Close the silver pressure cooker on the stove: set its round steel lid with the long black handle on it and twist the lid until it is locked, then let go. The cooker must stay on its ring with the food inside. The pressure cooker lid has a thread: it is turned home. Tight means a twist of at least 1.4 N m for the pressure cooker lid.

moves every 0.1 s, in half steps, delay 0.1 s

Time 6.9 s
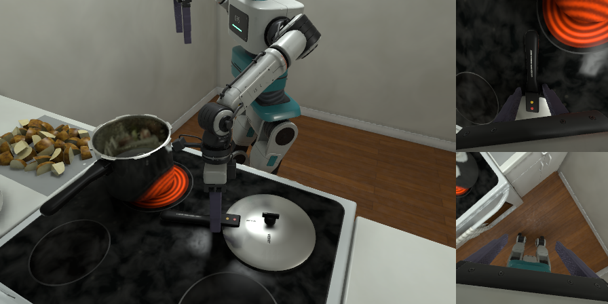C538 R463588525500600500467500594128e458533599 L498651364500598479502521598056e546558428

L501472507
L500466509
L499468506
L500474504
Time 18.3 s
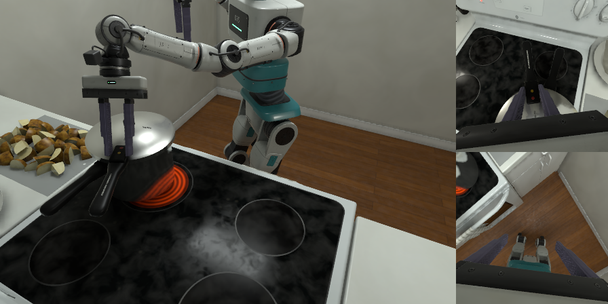C538 R463588525500600500467500594128e458533599 L441611379500588453400499499035e502578447

hold
L502504501500500500540
L502504501500500500540
L502504501500500500540
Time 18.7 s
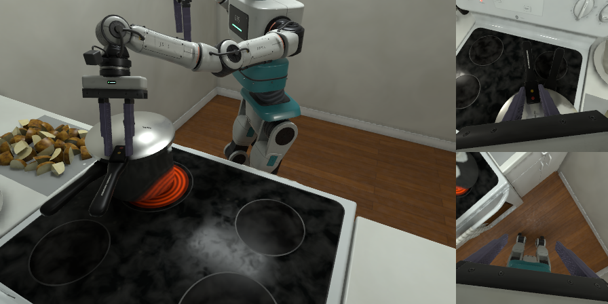C538 R463588525500600500467500594128e458533599 L441611379500588453400499499035e502578447

L502504501500500500540
L503504499500498500540
L501502498500500500540
L498500499500500500538
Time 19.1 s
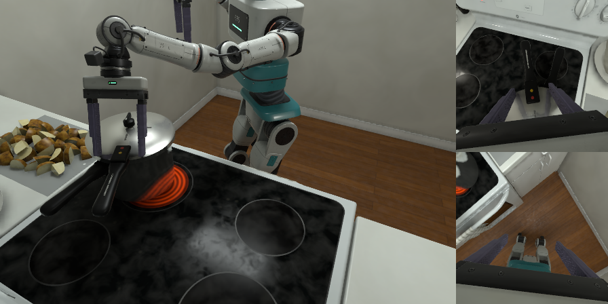C538 R463588525500600500467500594128e458533599 L441612379500588453400499499100e502579446

hold
L498498499498502499500
L494496493494508499500
L489494484489514500500
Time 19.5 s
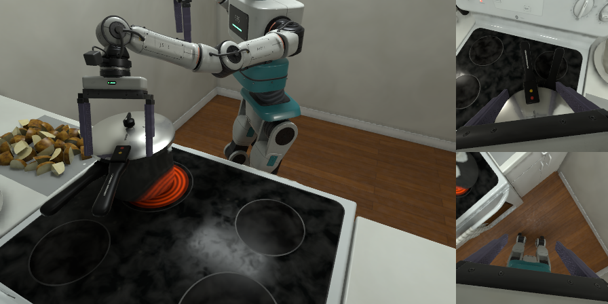C538 R463588525500600500467500594128e458533599 L441612379500588452400500500128e502579447

L484494476485522500500
L478494471481528503500
L474498469479530504500
L475504467479528504500
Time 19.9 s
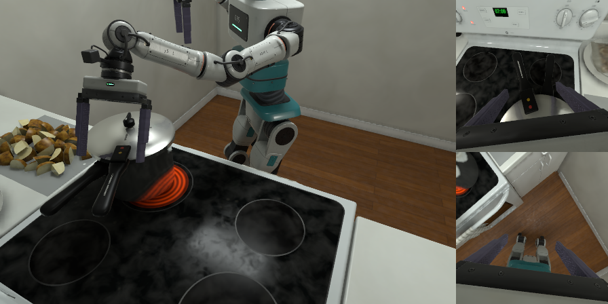C538 R463588525500600500467500594128e458533599 L437610374489581443402499518128e505584444

L477522462486520503500
L481538459492512503500
L483542464
L488538468
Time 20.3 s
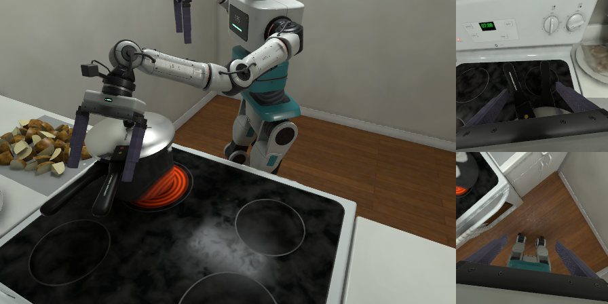C538 R463588525500600500467500594128e458533599 L432616365480575437405500531128e509590441

L493526477
L496518485
hold
hold
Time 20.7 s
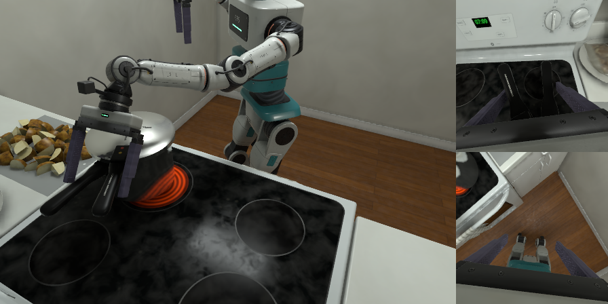C538 R463588525500600500467500594128e458533599 L431622361480575437405500531128e506588443

hold
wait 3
L501500498
L499502497
hold
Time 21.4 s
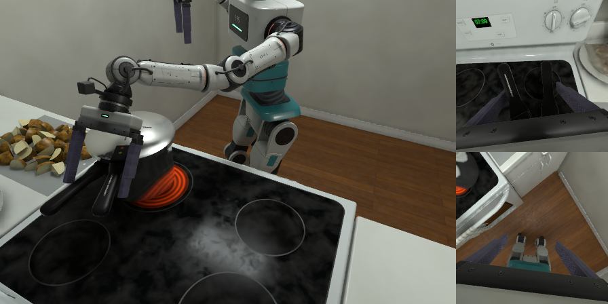C538 R463588525500600500467500594128e458533599 L431622361480575437405500531128e506588443

hold
L500498500
hold
L500500500500500500495
hold
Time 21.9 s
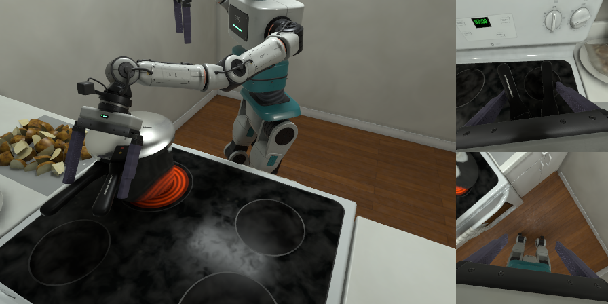C538 R463588525500600500467500594128e458533599 L431622361480575437405500531128e505588444

hold
L500500500500500500495
hold
L500500500500500500495
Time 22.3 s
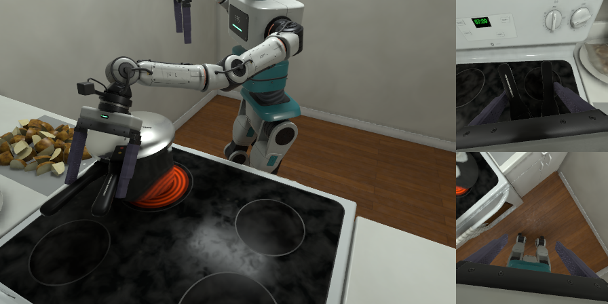C538 R463588525500600500467500594128e458533599 L431622361480575437405500531118e505588444

hold
L500500500500500500495
hold
L502500501501500498495
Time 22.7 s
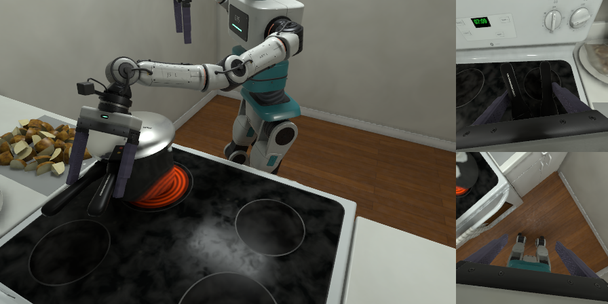C538 R463588525500600500467500594128e458533599 L431622361479575437405500531108e506588444

hold
L503500499500500500495
hold
L503500499498500499495
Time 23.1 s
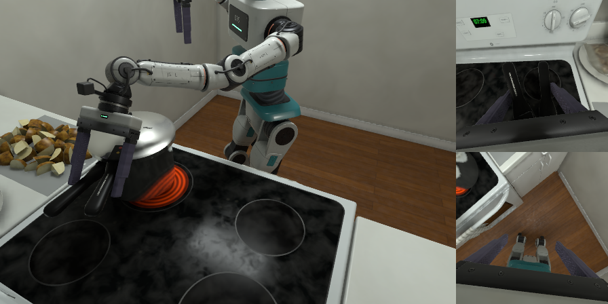C538 R463588525500600500467500594128e458533599 L431622361479575438405499531099e505588444

hold
L500500500501498498495
hold
L500500500500500500495
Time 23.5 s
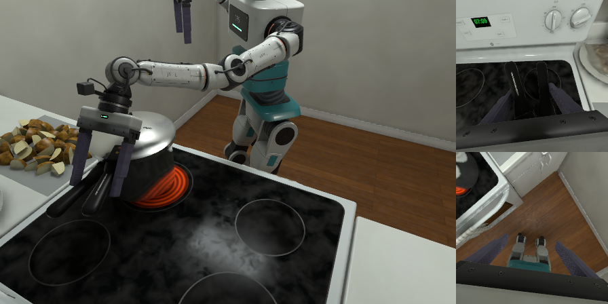C538 R463588525500600500467500594128e458533599 L431622360480575438405500530091e505587444

hold
L502500501498500499495
hold
L502500501501500498495
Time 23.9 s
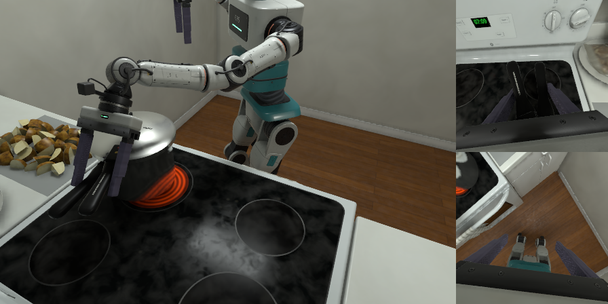C538 R463588525500600500467500594128e458533599 L430622360479575437405499531083e506588443

hold
L502500501499498497495
hold
L500500500501500498495
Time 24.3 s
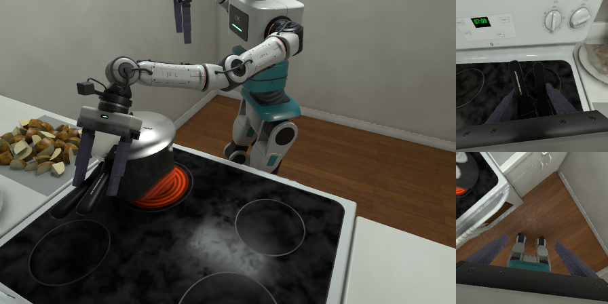C538 R463588525500600500467500594128e458533599 L431622361480575437405500531075e505588444

hold
L503500499498500499495
L503500499498500499500
L503500499501498498495
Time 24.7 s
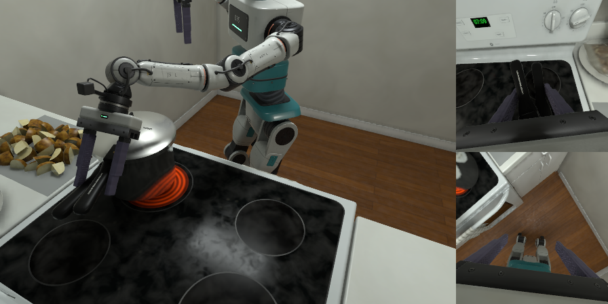C538 R463588525500600500467500594128e458533599 L430622361479575437405499531068e506588444

hold
L500500500498500499495
hold
L502500501500500500495
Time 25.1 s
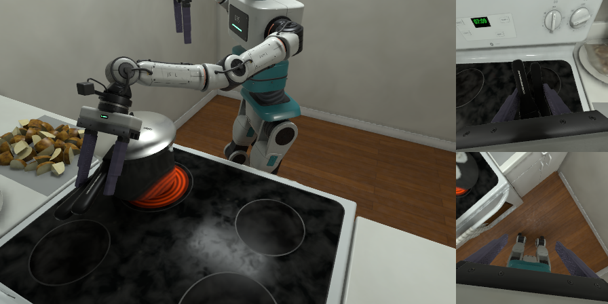C538 R463588525500600500467500594128e458533599 L431622360479575437405499531061e505587444

hold
L502500501499498497495
hold
L500498500501500498495
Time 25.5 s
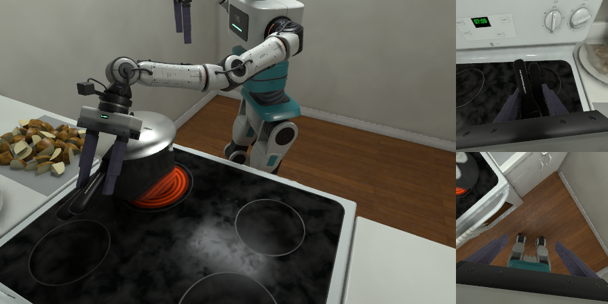C538 R463588525500600500467500594128e458533599 L431622361479575437405500531055e506588444

hold
L503498499498500499495
hold
L503498499498498499495
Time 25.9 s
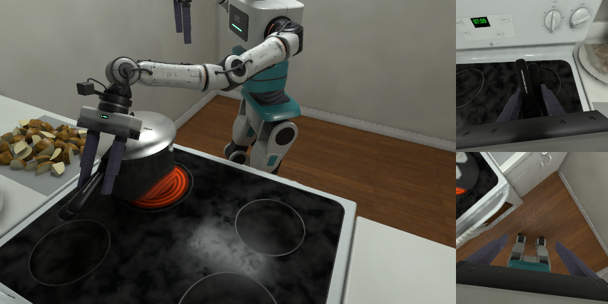C538 R463588525500600500467500594128e458533599 L430622361479575437405499531049e506588444

hold
L500498500501500498495
hold
L500498500498500499495
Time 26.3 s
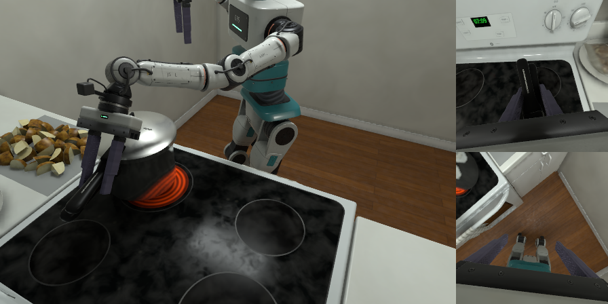C538 R463588525500600500467500594128e458533599 L431622360479576438405499531043e505587444

hold
L502498501498498499495
hold
L502498501501500498495
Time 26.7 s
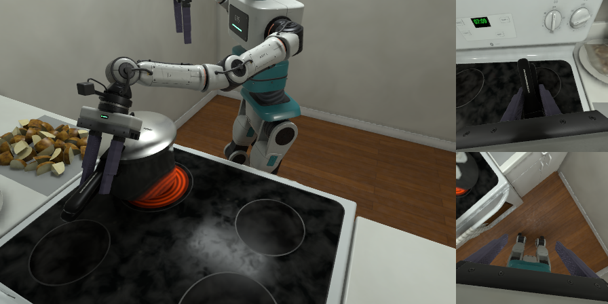C538 R463588525500600500467500594128e458533599 L431622360479575437405499531039e506588444

hold
hold
L502498501498500499500
hold
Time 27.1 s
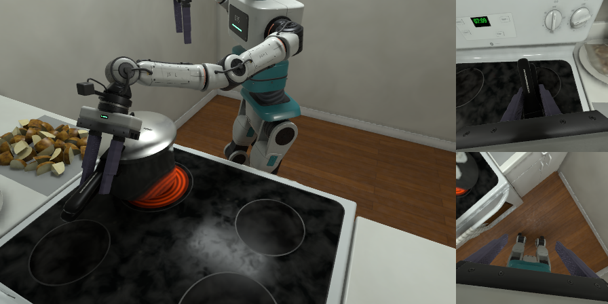C538 R463588525500600500467500594128e458533599 L431622360479575438405499531039e505587444

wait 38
L502500501499500497535
hold
hold
hold
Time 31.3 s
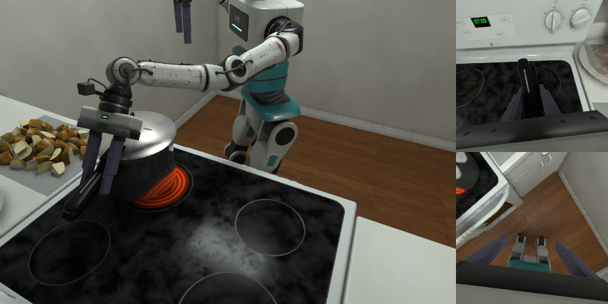C538 R463588525500600500467500594128e458533599 L431622360479575437405499531039e506588443

hold
hold
L501492507
L505476519
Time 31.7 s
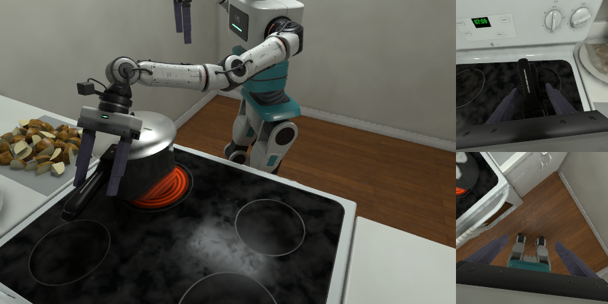C538 R463588525500600500467500594128e458533599 L431622360480575437405500531074e506588444

L513458534e527510479
L522442549e533510475
L531432559e529508478
L536430562
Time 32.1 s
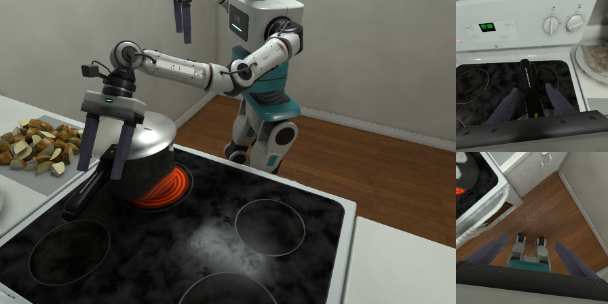C538 R463588525500600500467500594128e458533599 L433613368480575437405500531074e511590440

L542434560
L543438556
L539448545
L529464532
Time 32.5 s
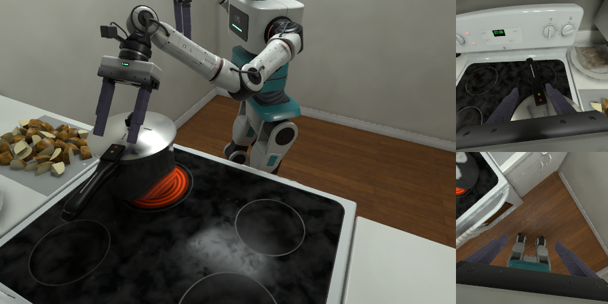C538 R463588525500600500467500594128e458533599 L442598380479575437405500531074e516591436

L518480519
L508492508
hold
hold
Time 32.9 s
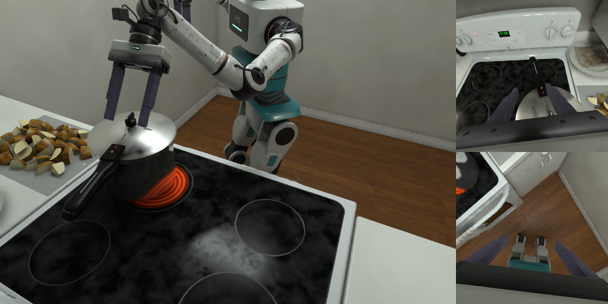C538 R463588525500600500467500594128e458533599 L446593385480575437405500531074e518590435

hold
hold
hold
hold
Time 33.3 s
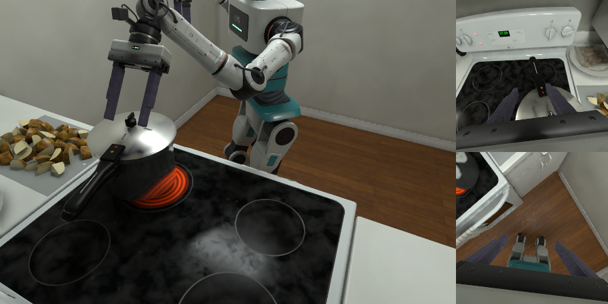C538 R463588525500600500467500594128e458533599 L446593385480575437405500531074e518590435

hold
hold
hold
hold
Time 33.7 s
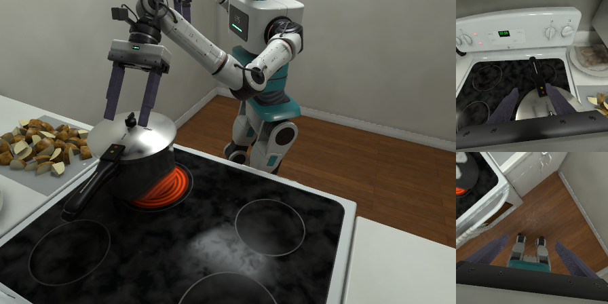C538 R463588525500600500467500594128e458533599 L446593385480575437405500531074e518590435

done
